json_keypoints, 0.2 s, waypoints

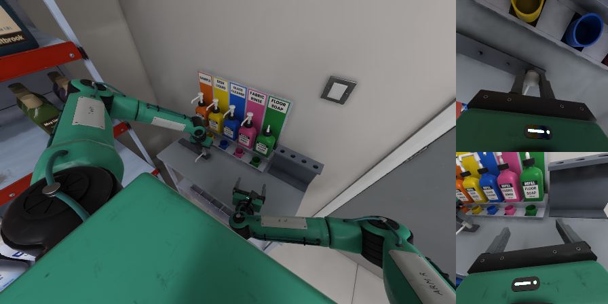R 463 145 107, 92 25 -29, 26 -96 0, 100. L 543 480 43, 15 3 -99, 20 -98 0, 30. Base. Camera 120 45 731, 54 35 -76, 55 -84 0
{"right": {"points": [352.8, 114.7, 142.2, 447.7, 202.8, 107.1, 479.3, 87.0, 107.0]}, "left": {"points": [524.7, 476.5, 161.6, 548.1, 455.6, 43.1, 538.0, 504.8, 43.0]}, "base": [0.0, 0.0, 0.000]}

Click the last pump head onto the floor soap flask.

{"right": {"points": [352.5, 114.6, 142.4, 447.4, 202.7, 107.4, 479.0, 87.0, 107.3]}, "left": {"points": [526.3, 473.0, 192.1, 548.7, 456.5, 73.6, 540.4, 496.9, 73.6]}, "base": [0.0, 0.1, 0.000]}
